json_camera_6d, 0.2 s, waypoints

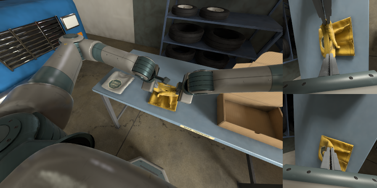R 214 -9 596, 8 11 99, -29 95 -8, 3. L 88 -52 629, 31 17 94, -29 95 -8, 3. Base. Head 25 50. Camera 565, 0 -64 -77
{"right": {"position": [0.214, -0.009, 0.596], "rotation": [0.953, 0.285, -0.107, -0.294, 0.952, -0.082], "gripper": 0.003}, "left": {"position": [0.088, -0.052, 0.629], "rotation": [0.905, 0.251, -0.342, -0.295, 0.952, -0.081], "gripper": 0.003}, "base": [0.000, 0.000, 0.000], "head": [0.438, 0.874]}

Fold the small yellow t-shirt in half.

{"right": {"position": [0.209, 0.016, 0.605], "rotation": [0.955, 0.275, -0.107, -0.278, 0.960, -0.011], "gripper": 0.002}, "left": {"position": [0.081, -0.026, 0.638], "rotation": [0.903, 0.259, -0.342, -0.282, 0.959, -0.019], "gripper": 0.002}, "base": [0.000, 0.000, 0.000], "head": [0.438, 0.874]}
